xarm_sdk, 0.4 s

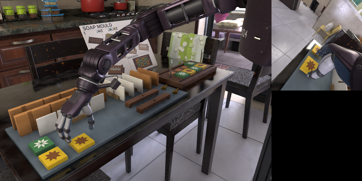R 528 -7 817, -4 2 -100, 65 76 -1, 62, tips 13 2 105, 17 77 106, 4 76 105, -11 77 103, -24 78 91. Base. Camera 349 471 1166, 4 -91 -42, -100 -4 -1
arm.set_servo_cartesian([527.9, -6.9, 816.7, -179.6, -2.7, 139.5])
arm.set_gripper_position(652)
arm.move_thumb(12.5, 2.2, 104.5)
arm.move_index(17.2, 76.9, 105.6)
arm.move_middle(3.5, 76.4, 105.2)
arm.move_ring(-10.6, 77.2, 102.5)
arm.move_little(-23.6, 77.9, 90.7)
base.move(0.0, 0.0, 0.0)

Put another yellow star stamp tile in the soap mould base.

arm.set_servo_cartesian([527.7, -7.4, 813.7, -179.7, -2.5, 139.5])
arm.set_gripper_position(650)
arm.move_thumb(12.7, 2.4, 104.6)
arm.move_index(17.3, 77.2, 105.6)
arm.move_middle(3.9, 76.7, 105.7)
arm.move_ring(-10.5, 77.4, 102.5)
arm.move_little(-23.6, 77.9, 90.9)
base.move(0.1, 0.1, 0.0)
